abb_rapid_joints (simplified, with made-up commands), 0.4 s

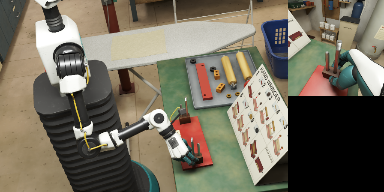R joints -9 25 109 -20 -80 115, 396 -457 54, 52 -7 -85, -9 -100 2, 24, tips 16 25 125, 24 64 126, 6 63 126, -10 42 56, -22 42 51. Torso joints 445. Base. Camera 127 -1393 1291, 9 74 -66, 96 -24 -14
MoveAbsJ [-9.4,24.8,108.7,-20.5,-80.0,114.6], v10, fine, tool0;
g_MoveTo 23.7;
Set_thumb [15.5,24.9,124.9];
Set_index [23.6,63.9,125.6];
Set_middle [5.8,63.3,125.7];
Set_ring [-10.1,42.5,56.0];
Set_little [-21.8,41.7,50.8];
Set_torso [444.6];
Set_base [0.0,0.0,0.0];

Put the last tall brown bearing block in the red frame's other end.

MoveAbsJ [-9.4,24.7,108.6,-20.5,-79.9,114.6], v10, fine, tool0;
g_MoveTo 60.4;
Set_thumb [15.2,8.9,124.8];
Set_index [23.6,84.0,125.4];
Set_middle [5.8,83.5,125.5];
Set_ring [-10.0,40.2,62.3];
Set_little [-20.9,39.5,55.9];
